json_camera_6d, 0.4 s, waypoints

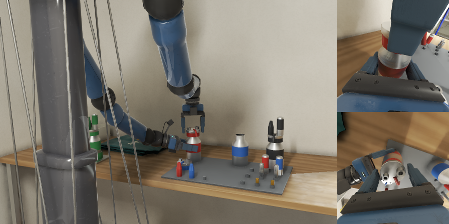R 114 84 1604, 3 99 17, 100 -3 4, 78. L 118 161 1618, 97 21 14, 11 16 -98, 71. Base. Camera 1338, -3 -99 -16
{"right": {"position": [0.114, 0.084, 1.604], "rotation": [-0.041, -0.168, 0.985, 0.999, -0.033, 0.036], "gripper": 0.078}, "left": {"position": [0.118, 0.161, 1.618], "rotation": [0.227, -0.965, -0.128, 0.112, 0.156, -0.981], "gripper": 0.071}, "base": [0.000, 0.000, 0.000]}

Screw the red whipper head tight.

{"right": {"position": [0.114, 0.072, 1.603], "rotation": [-0.409, -0.142, 0.901, 0.912, -0.090, 0.400], "gripper": 0.078}, "left": {"position": [0.118, 0.161, 1.618], "rotation": [0.230, -0.965, -0.129, 0.111, 0.157, -0.981], "gripper": 0.060}, "base": [0.000, 0.000, 0.000]}
